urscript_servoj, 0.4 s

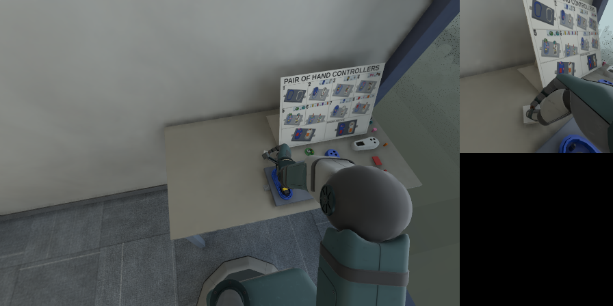R joints -73 51 107 -28 51, 209 611 26, -34 49 -80, 82 57 0, 0, tips 15 35 124, 16 56 125, 6 44 71. Torso joints 579. Base. Head 77 60. Camera -45 238 764, 11 48 -87, 98 -22 0
servoj([-1.2746, 0.8834, 1.8680, -0.4832, 0.8870])
rq_move(255)
set_thumb([0.015, 0.035, 0.124])
set_index([0.016, 0.056, 0.125])
set_middle([0.006, 0.044, 0.071])
set_torso([0.579])
set_base([0.000, 0.000, 0.0000])
set_head([1.3491, 1.0512])

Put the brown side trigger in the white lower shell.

servoj([-1.2842, 0.8581, 1.7641, -0.2102, 0.5490])
set_thumb([0.016, 0.037, 0.124])
set_index([0.016, 0.055, 0.124])
set_middle([0.006, 0.044, 0.070])
set_base([0.000, 0.000, -0.0002])
